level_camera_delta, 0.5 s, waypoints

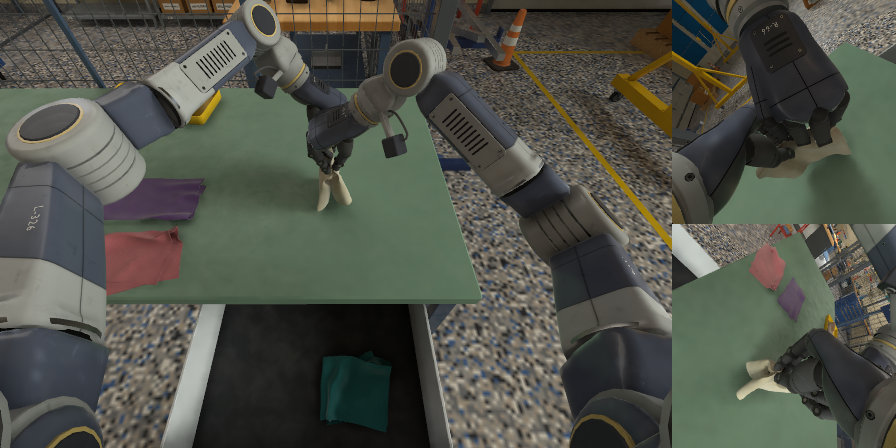R -12 389 443, -2 97 24, -100 -2 0, 0, tips 14 37 125, 22 51 126, 4 51 126, -12 47 121, -27 49 109. L -13 390 510, 2 100 0, -100 2 0, 1, tips 15 -37 126, 22 -52 126, 4 -52 127, -12 -47 121, -27 -49 109. Base. Head 0 52. Camera 1371, 0 79 61, 100 0 0

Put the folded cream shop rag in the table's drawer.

R507476461500500500501t502515495i499492497m501495497r500500500l500500500 L507476461500500500499t501483495i499509497m500505499r500500500l500499500 B500500500
